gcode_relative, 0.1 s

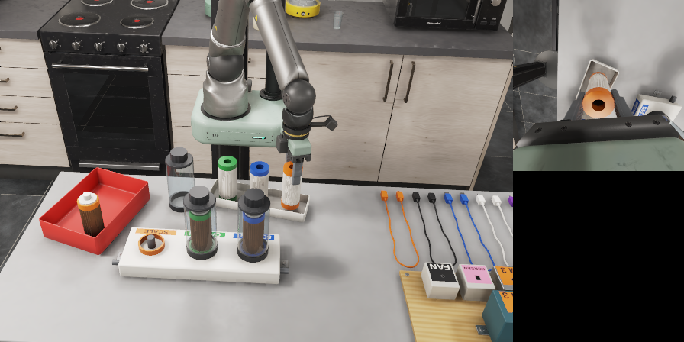R 445 216 124, 0 0 -100, 96 29 0, 48. Base. Camera 1514 161 911, -81 -3 -59, -5 100 2

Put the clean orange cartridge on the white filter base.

G91 G1 X0.8 Y-1.3 Z21.3 A0.0 B0.0 C-1.7 S42.0
